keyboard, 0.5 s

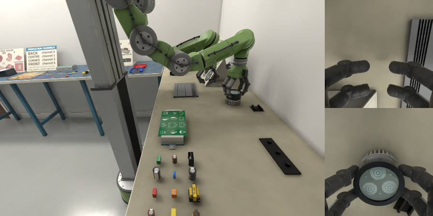R 351 353 704, 0 100 0, 96 0 27, 55, tips 19 -35 146, 18 36 146, -18 36 146, -18 -35 146. L 252 353 874, 0 100 0, -99 0 12, 24, tips 18 20 130, 18 -20 131, -18 -20 131, -18 20 131. Base. Camera 413, -4 51 86, 100 8 0

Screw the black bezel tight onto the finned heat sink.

R> r4 e2 x15 L> z2 thumb 0 1 2 index 0 -1 1 middle 0 -2 2 ring 0 2 2
